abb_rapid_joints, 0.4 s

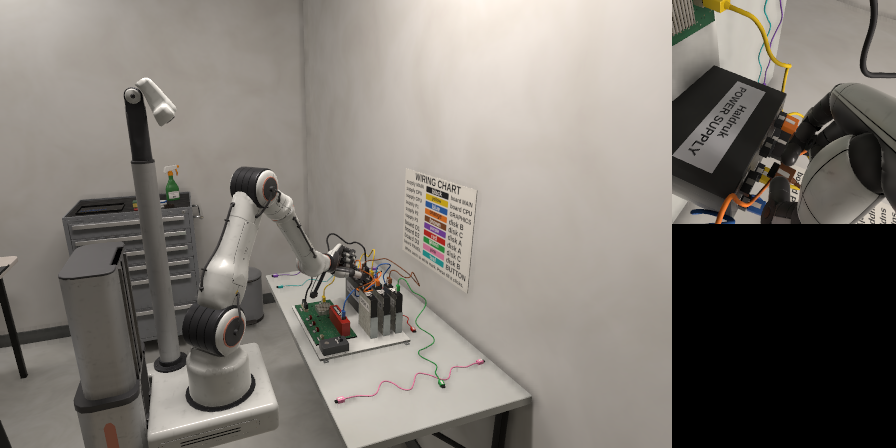R joints -43 25 119 24 -42 -76, 635 427 166, 93 -7 -37, 6 100 -4, 7, tips 26 46 155, 25 84 156, 9 64 88, -15 61 79, -32 60 71. Torso joints 485. Base. Camera 32 -931 814, 33 90 -29, 94 -34 -1
MoveAbsJ [-42.9,25.0,119.0,24.0,-42.0,-75.8], vmax, fine, tool0;
g_MoveTo 7.2;
Set_thumb [25.8,45.9,154.7];
Set_index [25.3,84.3,156.4];
Set_middle [8.9,64.5,87.7];
Set_ring [-14.7,61.4,78.8];
Set_little [-31.9,60.0,71.3];
Set_torso [484.6];
Set_base [0.0,0.0,0.0];

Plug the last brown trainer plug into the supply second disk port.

MoveAbsJ [-42.5,23.8,120.3,29.2,-40.4,-79.6], vmax, fine, tool0;
g_MoveTo 0.0;
Set_thumb [26.8,54.9,150.7];
Set_index [27.3,75.3,152.4];
Set_middle [8.9,64.5,88.8];
Set_ring [-14.5,62.0,78.5];
Set_little [-31.3,60.1,71.2];
Set_base [-0.1,-0.2,0.0];
